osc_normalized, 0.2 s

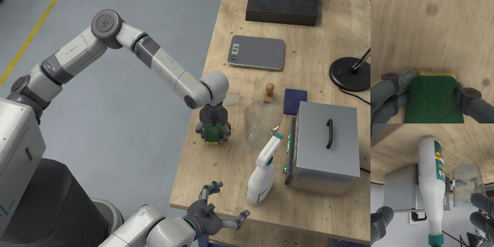R 796 30 166, 49 71 -50, -82 57 1, 84, tips 0 -51 145, 12 50 147, -12 50 147. L 701 302 27, 3 -17 -98, -98 -17 0, 35, tips 0 27 145, 12 -24 146, -12 -26 147. Camera 823 -328 1070, -19 53 -83, 97 22 -8

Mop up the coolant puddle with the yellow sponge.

[0.000, 0.000, 0.000, 0.000, 0.000, 0.000, -0.34, 0.000, 0.000, 0.000, 0.000, 0.000, 0.000, 0.000, 0.000, 0.000, 0.004, 0.007, 0.103, 0.000, 0.000, 0.000, 0.66, 0.000, 0.009, 0.004, 0.000, 0.000, 0.000, 0.000, -0.006, 0.003]
